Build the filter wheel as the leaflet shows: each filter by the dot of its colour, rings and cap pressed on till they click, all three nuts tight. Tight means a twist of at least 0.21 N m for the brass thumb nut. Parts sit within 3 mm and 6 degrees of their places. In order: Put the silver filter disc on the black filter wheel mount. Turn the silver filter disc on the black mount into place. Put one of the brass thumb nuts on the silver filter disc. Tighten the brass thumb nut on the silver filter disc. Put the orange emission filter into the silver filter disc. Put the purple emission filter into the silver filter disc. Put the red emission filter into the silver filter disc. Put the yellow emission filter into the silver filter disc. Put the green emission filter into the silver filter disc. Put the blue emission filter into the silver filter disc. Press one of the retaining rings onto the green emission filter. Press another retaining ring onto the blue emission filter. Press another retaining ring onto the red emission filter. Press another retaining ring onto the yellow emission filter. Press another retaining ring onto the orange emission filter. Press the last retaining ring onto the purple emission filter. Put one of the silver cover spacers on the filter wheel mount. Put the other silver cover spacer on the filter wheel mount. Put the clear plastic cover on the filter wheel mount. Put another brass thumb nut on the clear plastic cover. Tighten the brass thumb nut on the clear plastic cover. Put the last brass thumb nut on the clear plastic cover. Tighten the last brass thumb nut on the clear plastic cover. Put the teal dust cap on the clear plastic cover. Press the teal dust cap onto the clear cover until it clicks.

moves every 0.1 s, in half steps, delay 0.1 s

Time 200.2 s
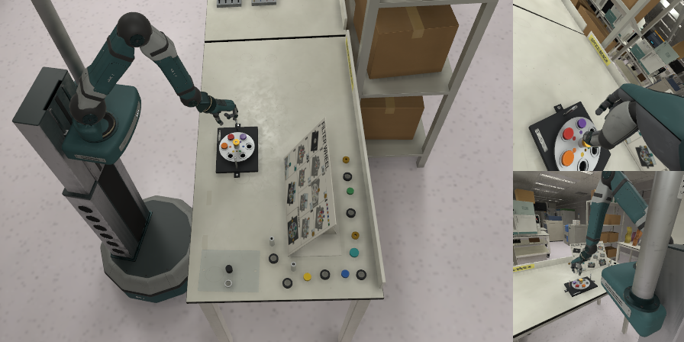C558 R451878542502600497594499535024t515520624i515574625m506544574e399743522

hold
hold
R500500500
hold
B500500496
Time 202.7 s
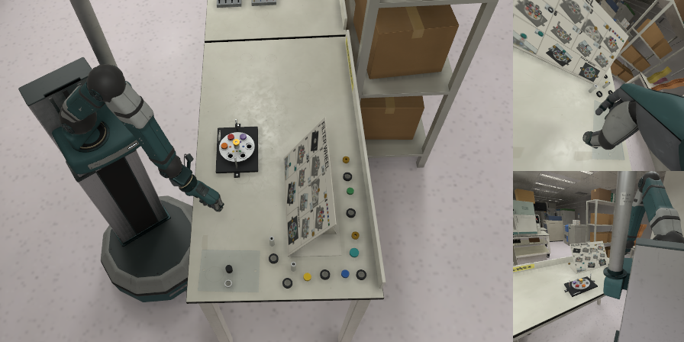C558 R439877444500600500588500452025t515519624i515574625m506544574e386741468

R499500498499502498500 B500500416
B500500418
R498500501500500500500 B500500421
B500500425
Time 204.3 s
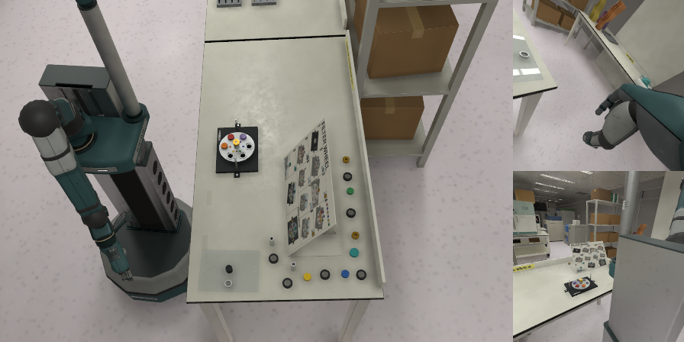C558 R374877389500600500538500407025t515519624i515574625m506544574e349741442

hold
B500500500
B503500500
B509500500
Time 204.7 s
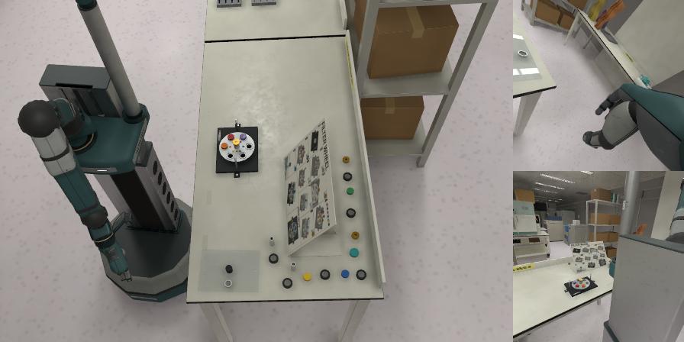C558 R374877389500600500538500407025t515519624i515574625m506544574e349741442

B519500501
B529500501
B539500501
B546500501
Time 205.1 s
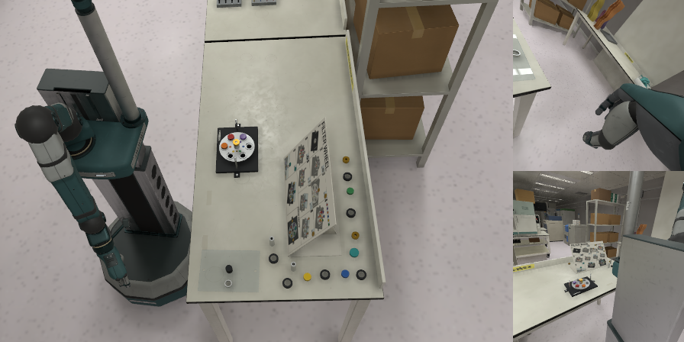C558 R374877383500600500538500407025t515519624i515574625m506544574e348741435

B554500501
B560500502
B565500502
B568500502
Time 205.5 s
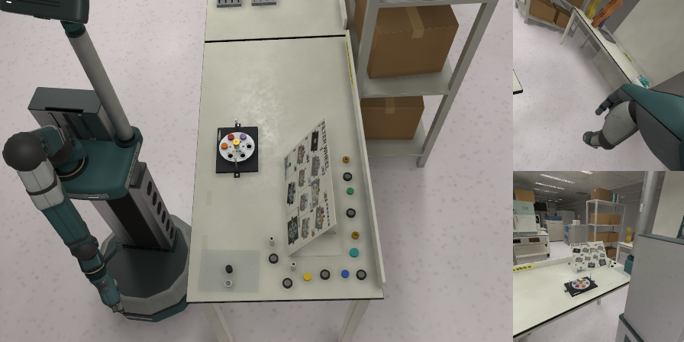C558 R372877361500600500538500408025t515519624i515574625m506544574e346741413

B570500502
B571500503
B572500503
B569500503
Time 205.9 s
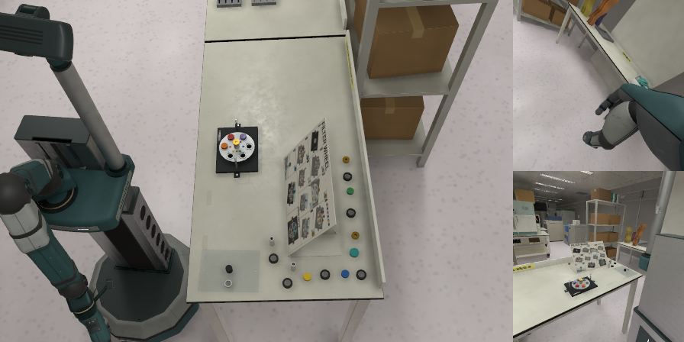C558 R369877328500600500539500408025t515519624i515574625m506544574e342741377

B565500502
B560500502
B554500502
B547500502
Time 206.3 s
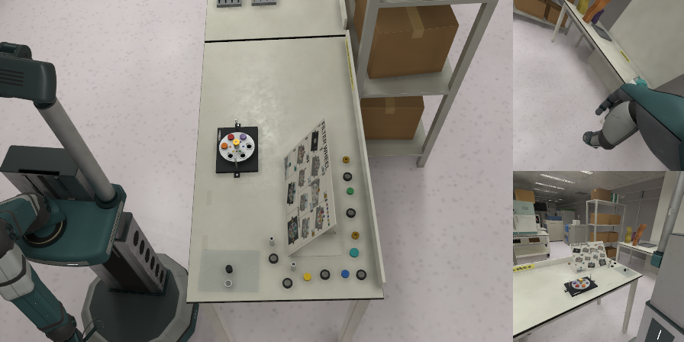C558 R367877305500600500539500408025t515519624i515574625m506544574e341741357

B539500501
B530500501
B521500500
B511500500
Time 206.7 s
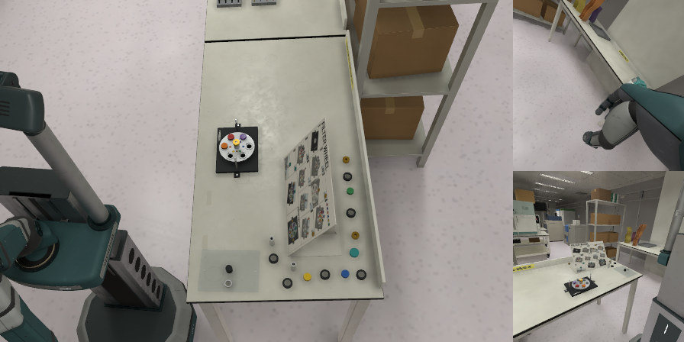C558 R365877287500600500540500408025t515519624i515574625m506544574e339741338

B505500502
B504500506
B509500512
B514500519
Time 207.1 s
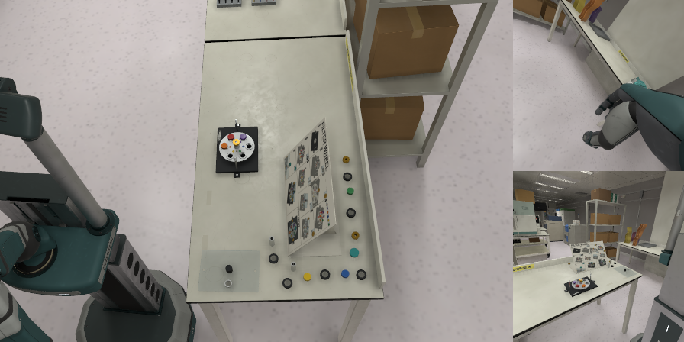C558 R366877285500600500540500408025t515519624i515574625m506544574e339741336

B520501526
R502500499 B525501533
B529501539
B533502544
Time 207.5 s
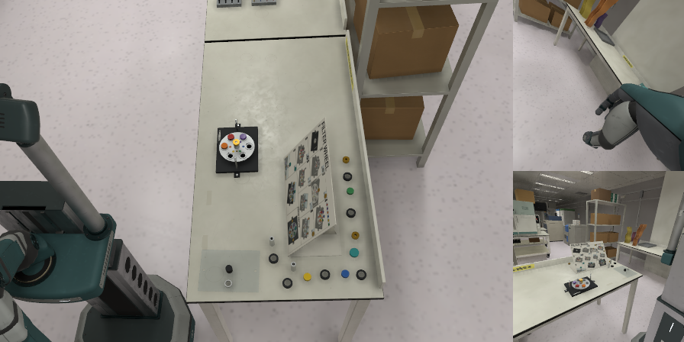C558 R374877281500600500547500412025t515519624i515574625m506544574e343741330

R500502500500500500500 B538502550
B542502554
R502500499 B546503559
B549503565
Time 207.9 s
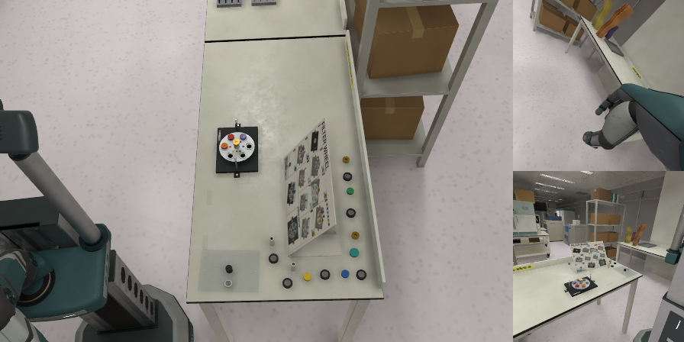C558 R393877274500600500561500421025t515519624i515574625m506544574e356741316

B553503568
B556504572
B558504577
B560505579
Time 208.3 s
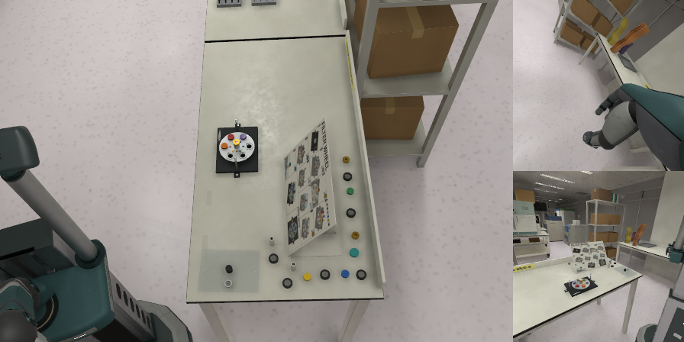C558 R418877269500600500576500435025t515519624i515574625m506544574e374741303

B562505581
R501500502 B564505583
B565505584
B566506586
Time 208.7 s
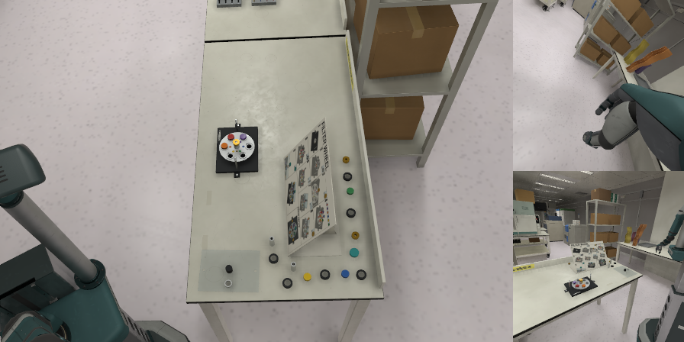C558 R448877271500600500589500455025t515519624i515574625m506544574e397741292

B567506587
B567506586
B566506585
B565506585
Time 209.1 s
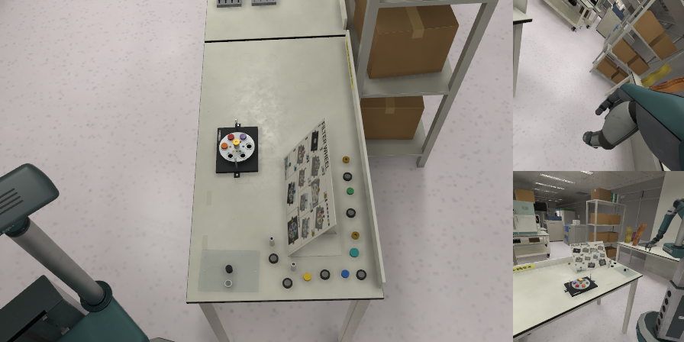C558 R474877278500600500597500476025t515519624i515574625m506544574e417741288

B564506583
R499500503 B564506582
B561505579
B559505576
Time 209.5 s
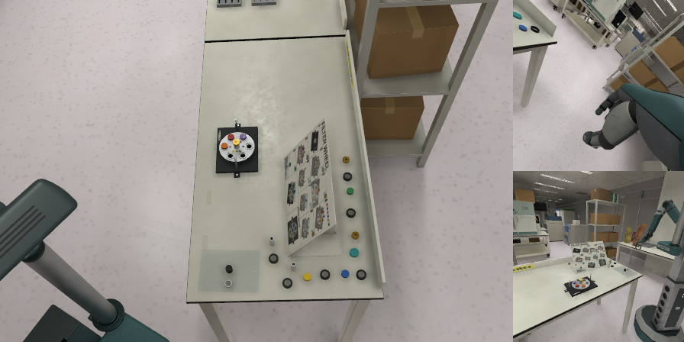C558 R501877294500600500600500502025t515519624i515574625m506544574e443741289

B556505573
B554504569
B551504563
B548503559
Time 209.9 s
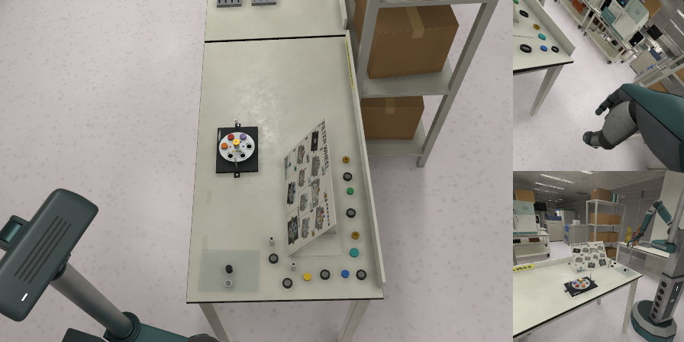C558 R522877315500600500596500526025t515519624i515574625m506544574e470741297

B544503554
B540503549
B535502544
R499500498 B531502536
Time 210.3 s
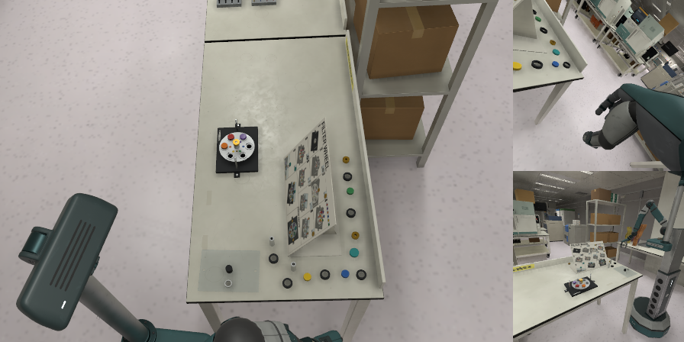C558 R533877331500600500591500541025t515519624i515574625m506544574e481741304

B527501530
B522501524
B517501519
B512501514
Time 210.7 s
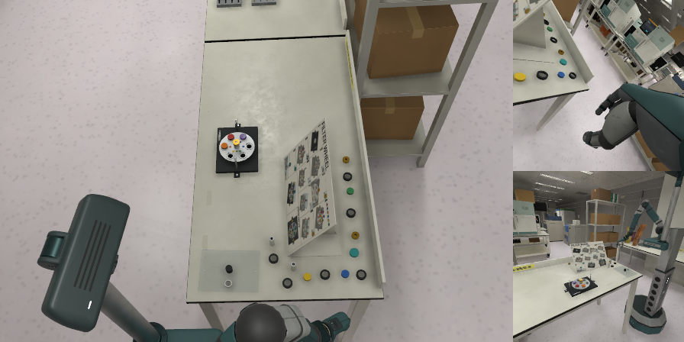C558 R539877342500600500587500550025t515519624i515574625m506544574e491741310

R499498498 B508501508
hold
hold
hold
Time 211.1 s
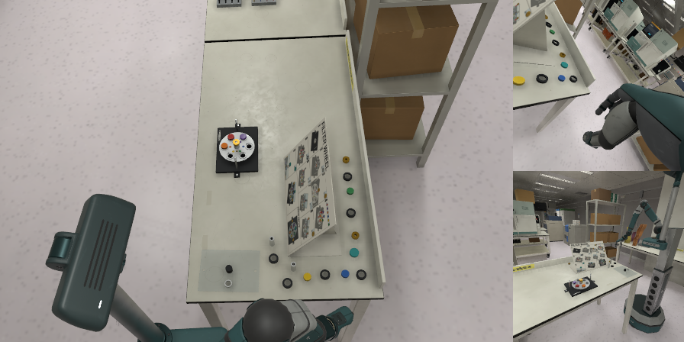C558 R542877345500600500585500552025t515519624i515574625m506544574e494741311

hold
hold
hold
hold
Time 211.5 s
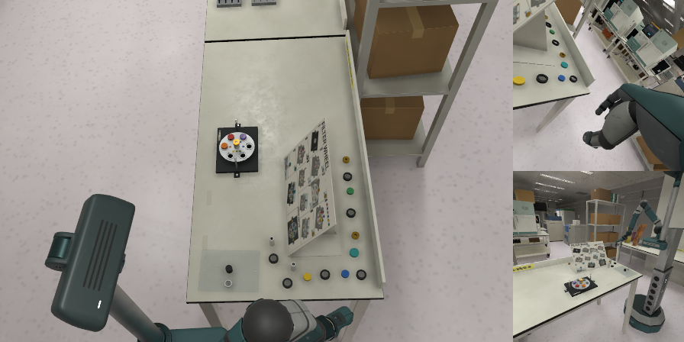C558 R541877345500600500585500552025t515519624i515574625m506544574e494741311

hold
hold
R498502505500498500500 B500500500
R484518538500490500500
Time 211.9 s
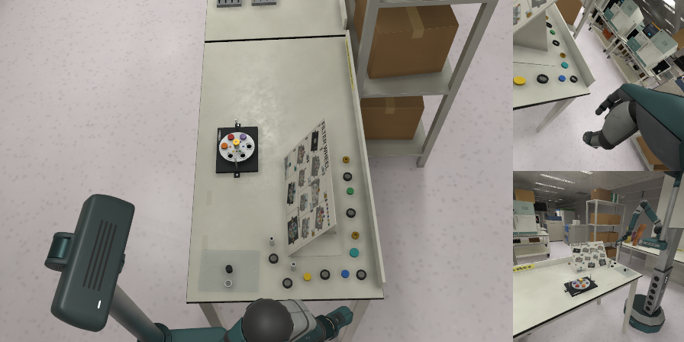C558 R541877345500600500585500552025t515519624i515574625m506544574e494741312

R471534573500480500500
R465542594500476500500
R462544598500476500500
R461544596502478499500
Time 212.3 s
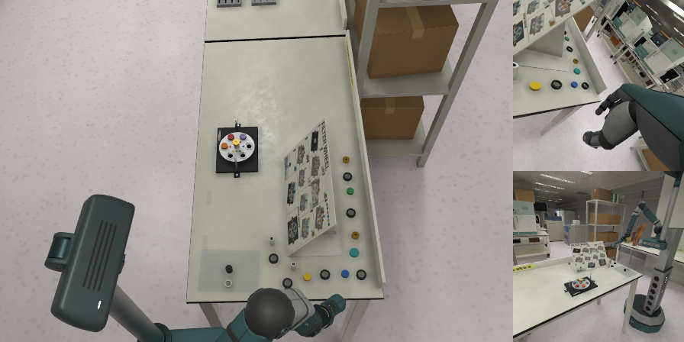C558 R536884360500600499577500564025t515519624i515574625m506544574e495748323

R459544597502478499500
R458544598501480502500
R458544598501480502500
R459542597502480499500
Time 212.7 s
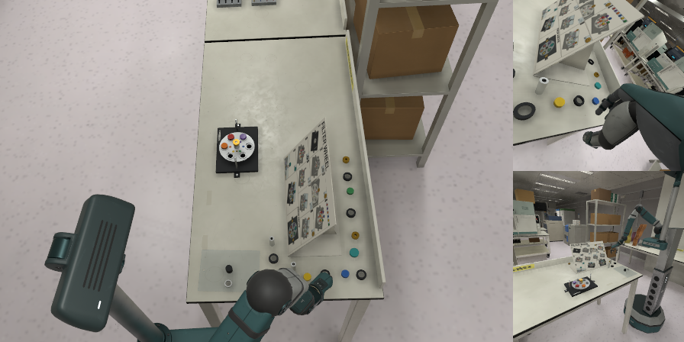C558 R528893380500600499566501575025t515519624i515574625m506544574e493758336

R463540591502482499500
R473524560502488499500
hold
hold
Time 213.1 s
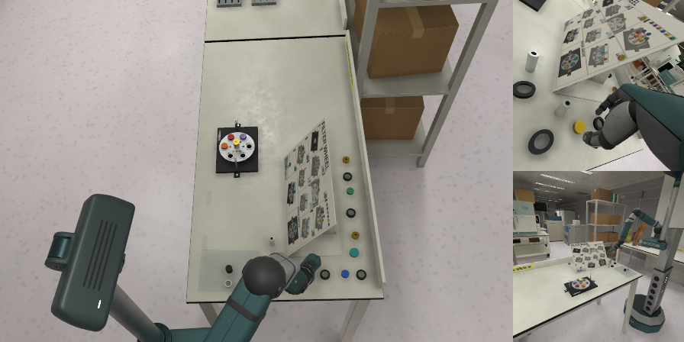C558 R523900395500600499558500581025t515519624i515574625m506544574e491765343

R497500499
hold
hold
hold
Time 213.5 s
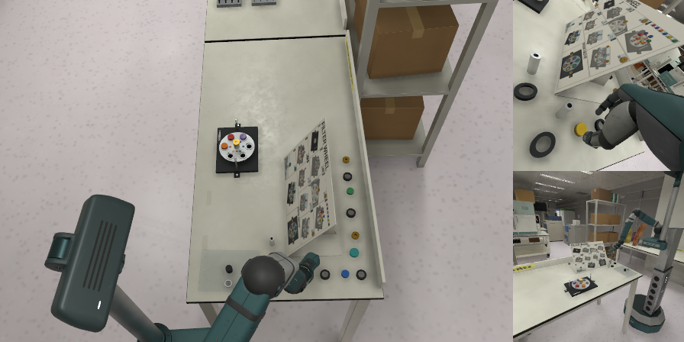C558 R522900395500600500558500582025t515519624i515574625m506544574e490765344

hold
R502526499
R500552500
R500554500
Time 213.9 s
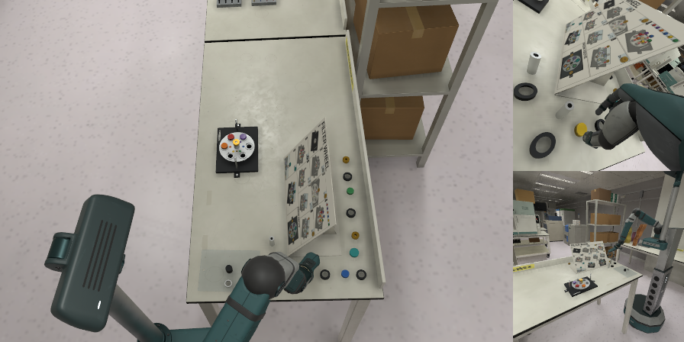C558 R522902395501600500558499582025t515519624i515574625m506544574e491767344

R500538500
R499524498
R499518498
hold
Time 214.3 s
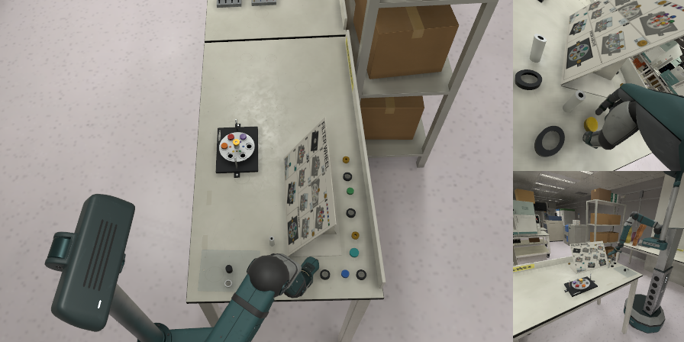C558 R522911395500600500558500582025t515519624i515574625m506544574e493774347

hold
hold
Rt500505500i500495500
hold
hold
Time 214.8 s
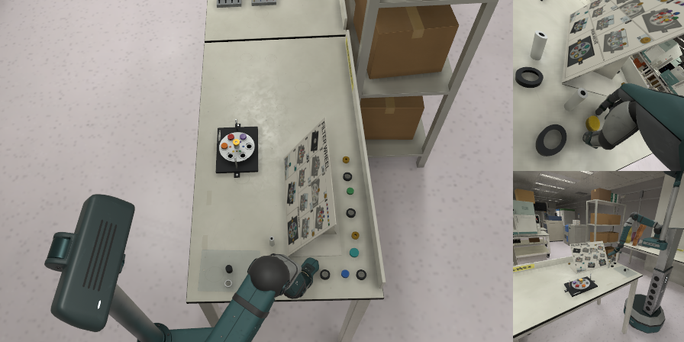C558 R522912395500600500558499582024t515520624i515574625m506544574e493775348

Rt500504500i500495500
Rt500503500
Rt500503500i500495500
Rt500504500i500495500
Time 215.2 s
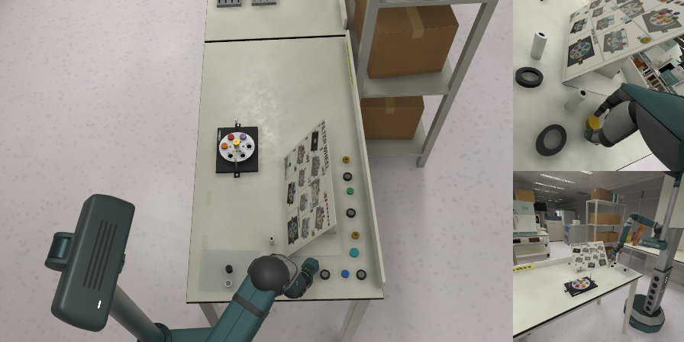C558 R522912395500600500558500582015t515526624i516567625m506544574e493775348

Rt500504500i500495500
Rt500501499i500498499
Rt500505499i500494498m500500498
Rt501509498i501491497m500500497
Rt501510498
